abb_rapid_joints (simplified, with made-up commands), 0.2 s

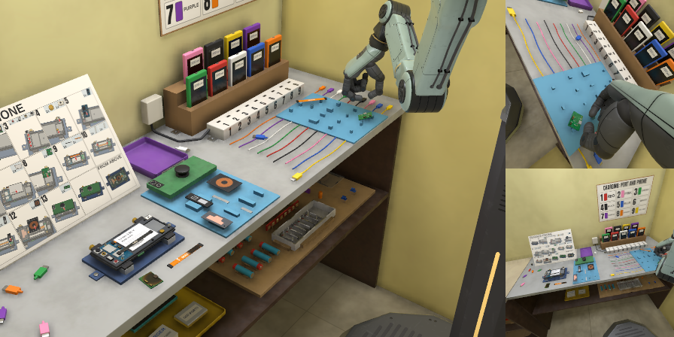R joints 53 17 93 20 -103 -72, 416 -356 61, -25 -14 -96, 87 39 -29, 5, tips 22 39 129, 24 74 131, 8 52 89, -13 48 79. Torso joints 682. Camera -282 1248 874, 48 -70 -52, -82 -57 1
MoveAbsJ [52.9,17.0,92.5,20.1,-103.0,-72.1], v10, fine, tool0;
g_MoveTo 4.5;
Set_thumb [22.3,39.2,128.9];
Set_index [23.7,73.6,130.8];
Set_middle [7.5,52.0,88.8];
Set_ring [-13.5,48.2,79.4];
Set_torso [681.7];

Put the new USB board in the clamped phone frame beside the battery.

MoveAbsJ [52.9,16.9,92.5,20.0,-102.8,-72.3], v10, fine, tool0;
g_MoveTo 4.9;
Set_thumb [22.1,38.8,128.8];
Set_index [23.5,73.9,130.7];
Set_middle [7.4,52.2,89.1];
Set_ring [-13.5,48.0,79.7];
